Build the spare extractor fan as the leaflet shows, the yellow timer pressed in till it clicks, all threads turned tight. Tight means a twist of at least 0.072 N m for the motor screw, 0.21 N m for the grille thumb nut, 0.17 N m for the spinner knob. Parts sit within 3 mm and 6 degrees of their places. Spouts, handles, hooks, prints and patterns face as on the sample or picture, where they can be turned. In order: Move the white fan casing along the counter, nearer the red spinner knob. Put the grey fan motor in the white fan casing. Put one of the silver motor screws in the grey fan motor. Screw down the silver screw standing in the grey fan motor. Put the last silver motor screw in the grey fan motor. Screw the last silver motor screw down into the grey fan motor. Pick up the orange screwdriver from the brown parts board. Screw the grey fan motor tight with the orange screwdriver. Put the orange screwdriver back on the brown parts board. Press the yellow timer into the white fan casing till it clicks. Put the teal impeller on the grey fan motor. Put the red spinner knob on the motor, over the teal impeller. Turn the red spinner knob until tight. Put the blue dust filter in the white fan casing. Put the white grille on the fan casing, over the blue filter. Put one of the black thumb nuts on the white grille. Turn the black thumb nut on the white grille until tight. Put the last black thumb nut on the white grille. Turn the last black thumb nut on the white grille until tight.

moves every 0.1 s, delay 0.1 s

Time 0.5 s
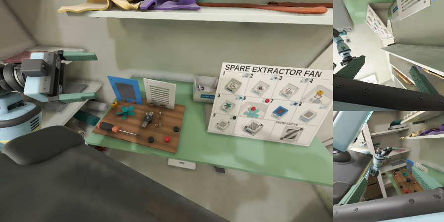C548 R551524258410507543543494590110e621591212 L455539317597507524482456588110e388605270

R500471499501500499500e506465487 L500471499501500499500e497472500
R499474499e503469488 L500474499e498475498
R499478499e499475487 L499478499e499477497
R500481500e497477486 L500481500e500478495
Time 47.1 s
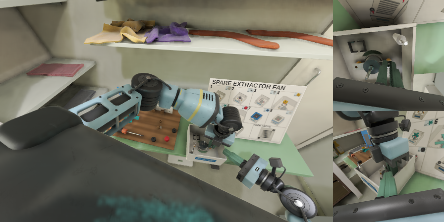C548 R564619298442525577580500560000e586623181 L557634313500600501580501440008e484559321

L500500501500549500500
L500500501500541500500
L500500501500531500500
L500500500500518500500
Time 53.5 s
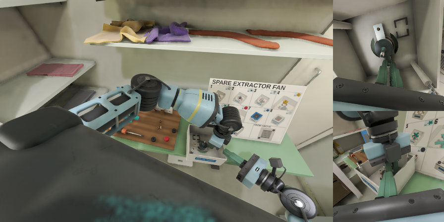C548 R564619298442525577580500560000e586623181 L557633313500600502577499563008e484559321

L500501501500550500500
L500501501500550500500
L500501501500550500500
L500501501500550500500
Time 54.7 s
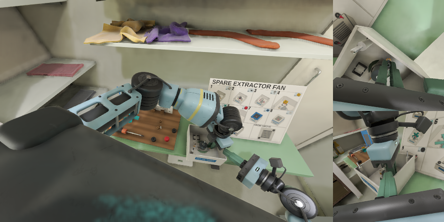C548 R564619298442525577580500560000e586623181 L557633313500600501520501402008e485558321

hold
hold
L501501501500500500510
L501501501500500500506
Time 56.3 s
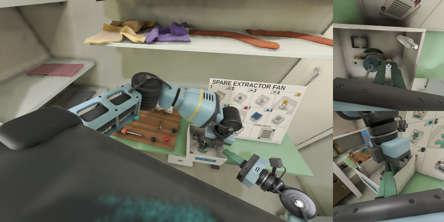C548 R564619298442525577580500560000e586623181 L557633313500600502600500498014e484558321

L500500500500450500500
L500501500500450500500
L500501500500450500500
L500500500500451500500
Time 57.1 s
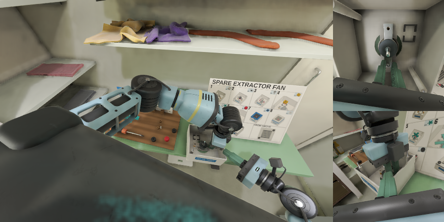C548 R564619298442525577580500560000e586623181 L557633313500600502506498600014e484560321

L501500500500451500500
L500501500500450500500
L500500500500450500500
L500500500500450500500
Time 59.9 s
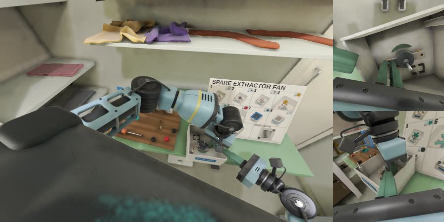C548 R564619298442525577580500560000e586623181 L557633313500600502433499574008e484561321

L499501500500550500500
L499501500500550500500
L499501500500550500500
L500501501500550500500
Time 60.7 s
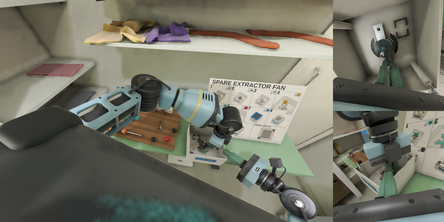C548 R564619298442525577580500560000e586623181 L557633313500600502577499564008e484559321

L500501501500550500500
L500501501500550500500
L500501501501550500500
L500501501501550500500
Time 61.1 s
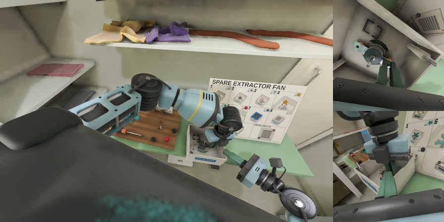C548 R564619298442525577580500560000e586623181 L557633313500600502600500492008e484559321

L500501501500550500500
L500501501500550500500
L500501501500549500500
L500501501500550500500
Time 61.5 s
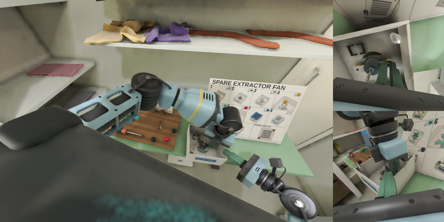C548 R564619298442525577580500560000e586623181 L557633313500600502567501426008e484558321

L500501501500549500500
L500501501500541500500
L500501501500531500500
L500501501500518500500
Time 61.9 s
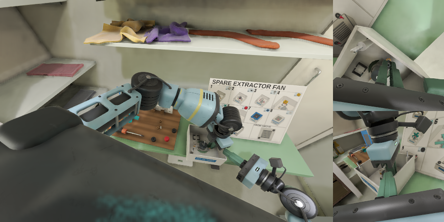C548 R564619298442525577580500560000e586623181 L557633313500600501517501402008e484558321

hold
hold
L500501501500499500510
L500501501500499500506
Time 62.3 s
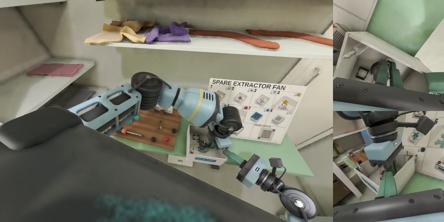C548 R564619298442525577580500560000e586623181 L557634313500600501515501401017e484558321

hold
hold
L501499499500498500500
L501500499500487500500
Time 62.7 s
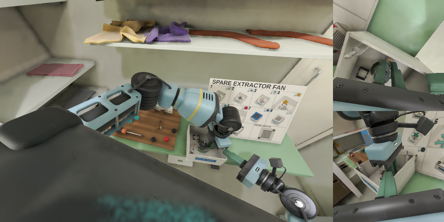C548 R564619298442525577580500560000e586623181 L557634313500600501517501401014e484558321

L501500500500473500500e502497499
L500500500500459500500
L500500500500450500500
L500501500500447500500
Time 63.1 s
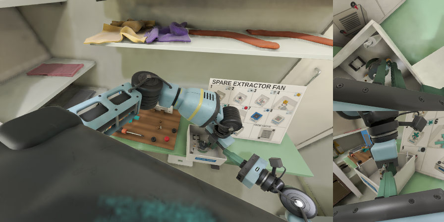C548 R564619298442525577580500560000e586623181 L557634313500600502567501426014e484558321

L500500501500446500500
L500500500500446500500
L500500500500446500500
L501500500500446500500
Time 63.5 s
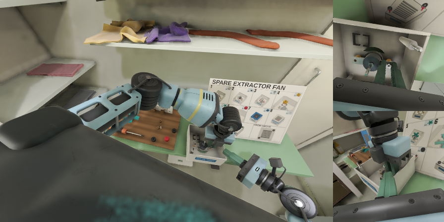C548 R564619298442525577580500560000e586623181 L557634313500600502600500499014e484558321

L500500500500446500500
L500500500500446500500
L500500500500446500500
L500500500500446500500
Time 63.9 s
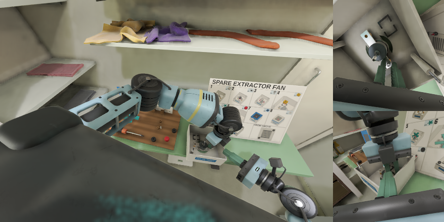C548 R564619298442525577580500560000e586623181 L557634313500600502569498573014e484560321

L500500500500446500500e500499500
L501500500500446500500
L501500500500446500500
L500501500500446500500
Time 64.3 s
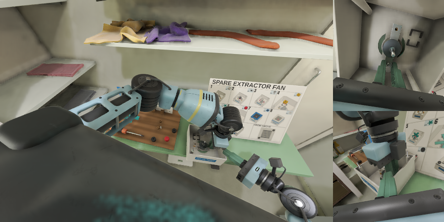C548 R564619298442525577580500560000e586623181 L557634313500600502483498599014e484560321

L500500500500446500500
L500500500500446500500
L500500500500446500500
L500500500500446500500
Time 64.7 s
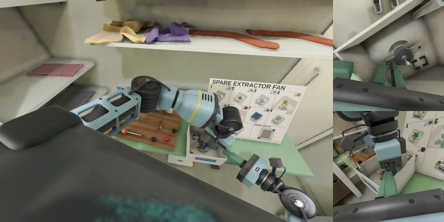C548 R564619298442525577580500560000e586623181 L557633313500600502416499554014e484561321

L500500500500446500500
L500500501500446500500
L500500501500448500500
L500501500500455500500
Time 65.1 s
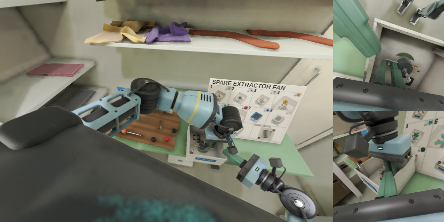C548 R564619298442525577580500560000e586623181 L557633313500600502401500487014e483563321

L500501500500465500500
L500500500500481501500e502498500
L501500500500494501500
L501500500500499500500
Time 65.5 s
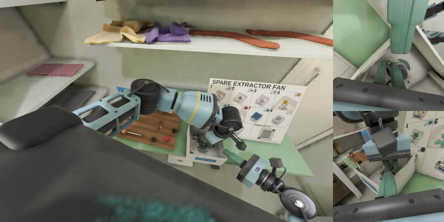C548 R564619298442525577580500560000e586623181 L557633313499600502411500455014e483563321

L500500500500500500486
hold
hold
hold
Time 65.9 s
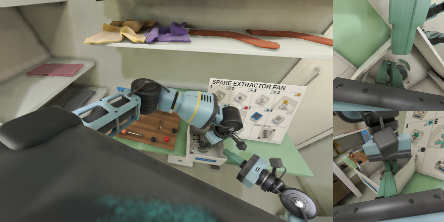C548 R564619298442525577580500560000e586623181 L557633313499600502411500455008e483563321

L500500500500502500500
L500500500500513500500
L500500500500526500500
L500500500500537500500
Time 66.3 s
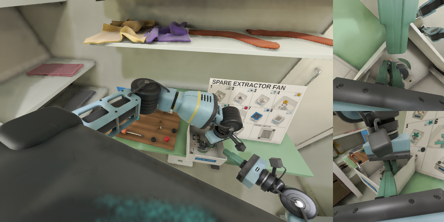C548 R564619298442525577580500560000e586623181 L557633313499600502402500481008e483563321

L500500500500545500500
L500500500500549500500
L500500500500550500500
L500500500500550500500
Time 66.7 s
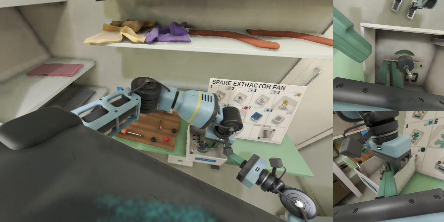C548 R564619298442525577580500560000e586623181 L557633313500600502410499544008e484561321

L500500500500550500500
L500500500500550500500
L500500500500550500500
L500500500500550500500
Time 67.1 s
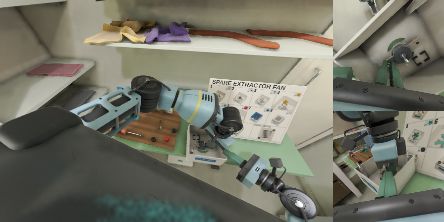C548 R564619298442525577580500560000e586623181 L557633313500600502466498594008e484560321

L500500500500550500500
L499500501500550500500
L499500501500550500500
L499500501500549501500
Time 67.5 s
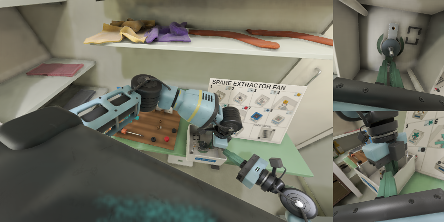C548 R564619298442525577580500560000e586623181 L557633313501600502540498592008e484560321

L500500501500549501500
L500500501500550500500
L500500501500550500500
L500500501500550500500
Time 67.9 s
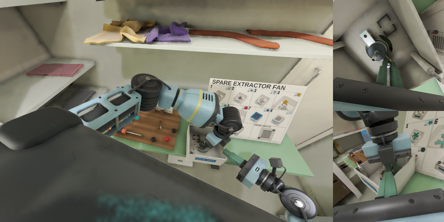C548 R564619298442525577580500560000e586623181 L557633313500600502592499539008e484559321

L500500501500550500500
L500500501500550500500
L500500501500550500500
L500500501500550500500
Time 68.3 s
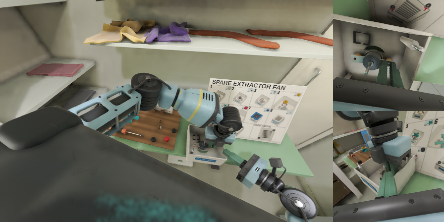C548 R564619298442525577580500560000e586623181 L557633313500600501593500464008e484559321

L500500501500550500500
L501500501500549500500
L501500501500548500500
L500500501500541500500
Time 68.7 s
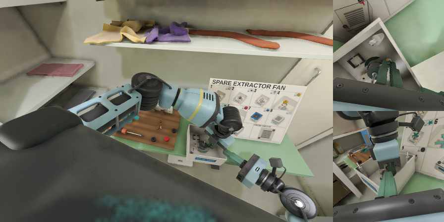C548 R564619298442525577580500560000e586623181 L557633313500600501544501410008e485558321

L500500501500532499500e501496500
L500500500500518499500
L500500500500506500500
hold
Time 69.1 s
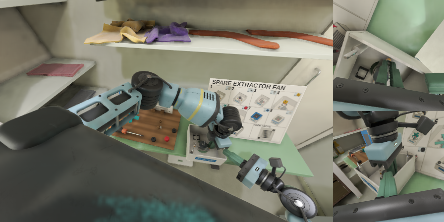C548 R564619298442525577580500560000e586623181 L557634313500600501515501401008e485557321

hold
L500500500500500500510
L500500500500500500506
L500500500500498500500
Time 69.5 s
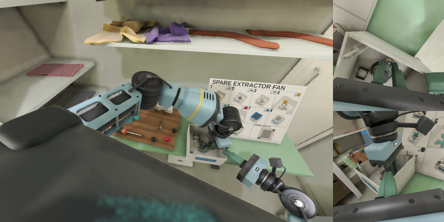C548 R565619298442525577580500560000e586623181 L557634313500600501515501401015e485557321

L501500500500487500500
L501500500500474500500
L500500500500462500500
L500500500500454500500
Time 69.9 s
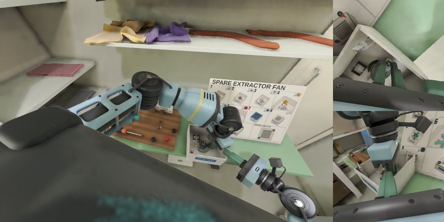C548 R564619298442525577580500560000e586623181 L557634313500600502549501413014e485557321

L500500500500451500500
L500500500500450500500
L500500500500450500500
L500501500500451500500
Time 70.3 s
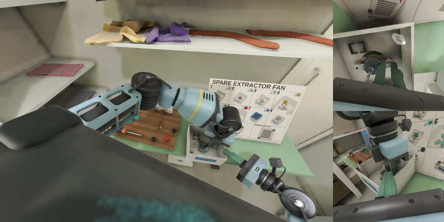C548 R564619298442525577580500560000e586623181 L557634313500600502595500470014e484558321

L500501500500450500500
L500500500500450500500
L500500500500450500500
L501500500500450500500
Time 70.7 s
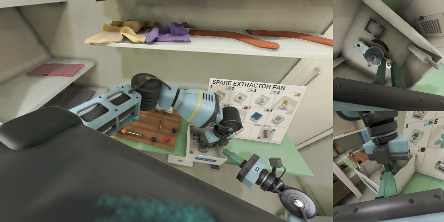C548 R564619298442525577580500560000e586623181 L557634313500600502590499544014e484559321

L501500500500450500500e501499500
L500500500500450500500
L500500500500450500500
L500500500500451500500
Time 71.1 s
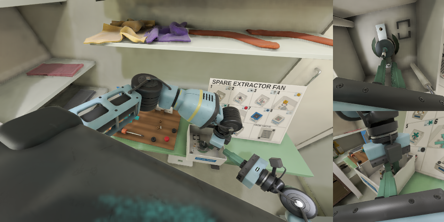C548 R564619298442525577580500560000e586623181 L557634313500600502525498597014e484559321

L500500501500450500500
L500500501500450500500
L500500500500450500500
L500500500500450500500
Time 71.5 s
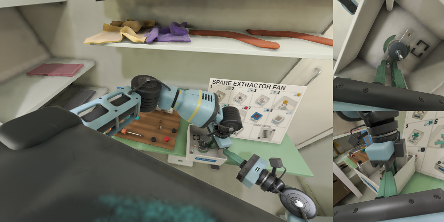C548 R564619298442525577580500560000e586623181 L557633313500600502460498592014e484561321

L500500500500450500500
L501500500500450500500
L501500500500450500500
L500500500500450500500e500499500
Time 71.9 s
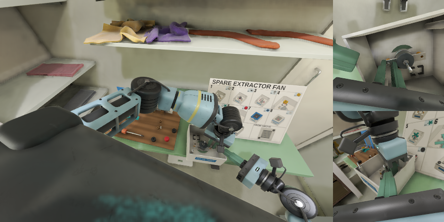C548 R564619298442525577580500560000e586623181 L557633313500600502408499539014e483562321

L500500500500450500500
L500500500500452500500
L500500500500459500500
L500500500500468500500
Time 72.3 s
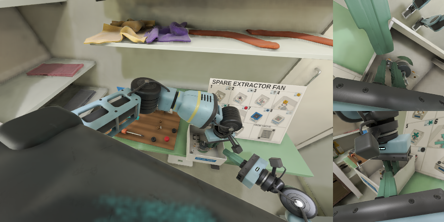C548 R564619298442525577580500560000e586623181 L557633313500600502405501470014e483563321

L500500500500482500500
hold
hold
L500500500500500500486
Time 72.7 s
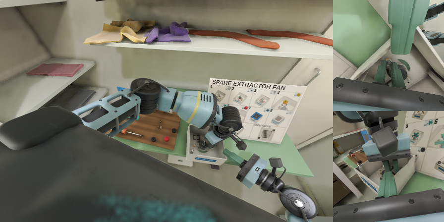C548 R564619298442525577580500560000e586623181 L557633313500600502411501455014e483563321

hold
hold
hold
L500500500500503501500
L500500500500513501500
